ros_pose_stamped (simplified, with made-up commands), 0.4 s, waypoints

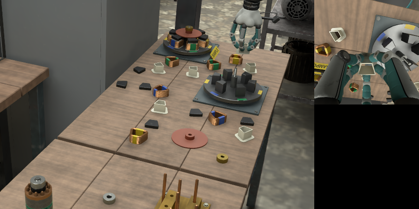R 445 -189 1012, 1 0 -100, 70 71 1, 32, tips 0 -23 146, 22 -7 146, 15 20 146, -14 20 147, -24 -8 146. Base. Camera 219 1644 1707, 26 -84 -47, -94 -32 6
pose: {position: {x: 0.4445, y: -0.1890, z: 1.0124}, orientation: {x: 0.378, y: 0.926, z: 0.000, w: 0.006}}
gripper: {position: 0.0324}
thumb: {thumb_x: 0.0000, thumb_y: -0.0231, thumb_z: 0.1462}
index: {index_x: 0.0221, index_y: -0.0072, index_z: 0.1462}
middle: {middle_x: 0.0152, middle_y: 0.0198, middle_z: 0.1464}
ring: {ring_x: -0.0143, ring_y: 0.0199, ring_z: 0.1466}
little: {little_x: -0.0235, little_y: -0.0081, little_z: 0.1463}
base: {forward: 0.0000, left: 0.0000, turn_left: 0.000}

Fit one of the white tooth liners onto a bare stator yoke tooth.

pose: {position: {x: 0.4987, y: -0.0779, z: 0.9893}, orientation: {x: 0.440, y: 0.898, z: 0.005, w: 0.007}}
gripper: {position: 0.0175}
thumb: {thumb_x: 0.0000, thumb_y: -0.0164, thumb_z: 0.1431}
index: {index_x: 0.0139, index_y: -0.0044, index_z: 0.1423}
middle: {middle_x: 0.0088, middle_y: 0.0123, middle_z: 0.1421}
ring: {ring_x: -0.0081, ring_y: 0.0107, ring_z: 0.1415}
little: {little_x: -0.0143, little_y: -0.0045, little_z: 0.1419}
